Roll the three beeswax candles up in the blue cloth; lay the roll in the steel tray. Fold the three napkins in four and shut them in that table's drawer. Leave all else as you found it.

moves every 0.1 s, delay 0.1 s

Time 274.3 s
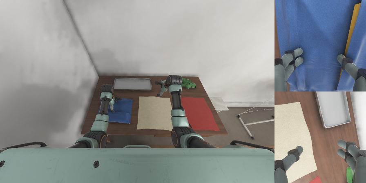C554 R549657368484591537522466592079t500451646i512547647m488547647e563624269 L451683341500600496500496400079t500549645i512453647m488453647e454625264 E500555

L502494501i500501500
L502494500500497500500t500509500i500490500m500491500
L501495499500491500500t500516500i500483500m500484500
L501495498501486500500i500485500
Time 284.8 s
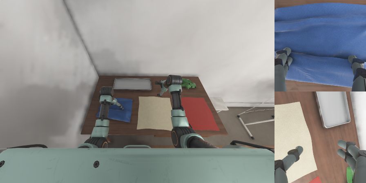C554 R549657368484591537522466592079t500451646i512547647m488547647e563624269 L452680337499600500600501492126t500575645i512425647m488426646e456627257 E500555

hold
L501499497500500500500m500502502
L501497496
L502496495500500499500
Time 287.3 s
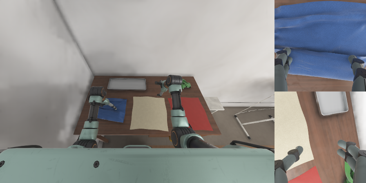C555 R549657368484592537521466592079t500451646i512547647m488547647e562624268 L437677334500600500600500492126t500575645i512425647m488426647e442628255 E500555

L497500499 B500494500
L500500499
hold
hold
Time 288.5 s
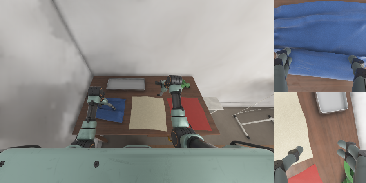C555 R549657368484592537522466592079t500451646i512547647m488547647e563624269 L436676333498600500600502493126t500575645i512425647m488426647e441628254 E500555

L504493493500496504500
L504493493501497505500
L504495492500497505500
L503497492500497504500
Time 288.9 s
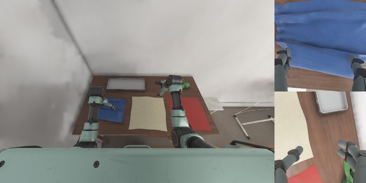C554 R549657368484591537522466592079t500451646i512547647m488547647e562624269 L436673330492600500600508498126t500575645i512425647m488426647e445629252 E500555

L502500493500498503500
L503504493
L503507492
L503508492
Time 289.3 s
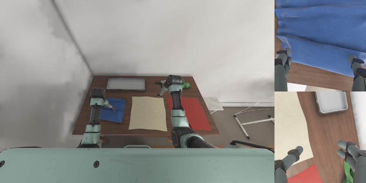C554 R549657368484592537522466592079t500451646i512547647m488547647e562624269 L437674327490599500599510500126t500575645i512425647m488426647e447629249 E500555

L502508493
L502507495
L502505497
hold
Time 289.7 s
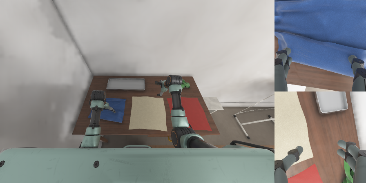C554 R549657368484591537522466592079t500451646i512547647m488547647e562624269 L437677326490599500599510500126t500575645i512425647m488426647e447630247 E500555

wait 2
L502501499
L502502499501500500500
L502503499
L502504500
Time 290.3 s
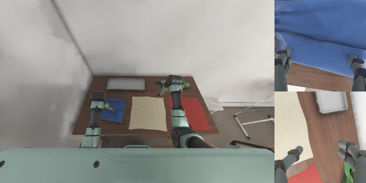C554 R549657368484591537522466592079t500451646i512547647m488547647e562624269 L437678326490599500599510500126t500575645i512425647m488426647e447630246 E500555

hold
L502502502
L502502503t500500501
L502502504
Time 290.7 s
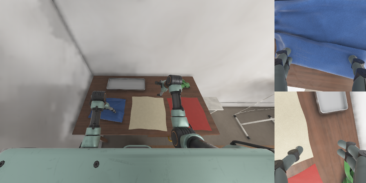C554 R549657368484591537522466592079t500451646i512547647m488547647e562624269 L437678327490600500600510500126t500576645i512425647m488426647e447630248 E500555

L502502504
L502502504
L501502504
L501502503
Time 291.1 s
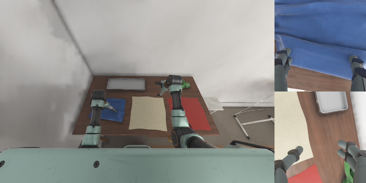C554 R549657368484592537522466592079t500451646i512547647m488547647e562624269 L437678329490600500600510500126t500576645i512425647m488426647e447629250 E500555

L502501503t500498501
L502501503
L502502503t500498501
L502502503
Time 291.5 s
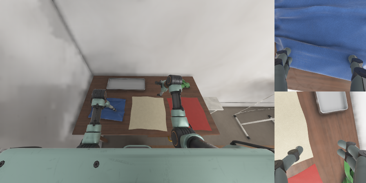C554 R549657368484591537522466592079t500451646i512547647m488547647e562624269 L437678331490600500600510500126t500575646i512425647m488426647e447629251 E500555

L502501503t500499500
L501501503
L501502503
L502502503t500501499
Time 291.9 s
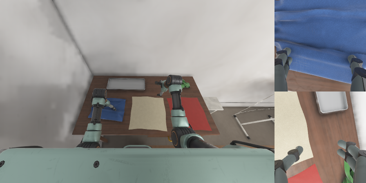C554 R549657368484591537522466592079t500451646i512547647m488547647e562624269 L437679332490599500599510500126t500574646i512425647m488426647e447629253 E500555

L502502503
L502503503
L501503503
L501503503
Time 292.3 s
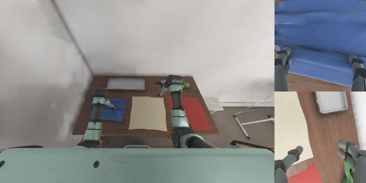C554 R549657368484591537522466592079t500451646i512547647m488547647e562624269 L437680334490599500599510500126t500575645i512425647m488426647e447628254 E500555

L501503503
L502503503
L502503502
L502503502
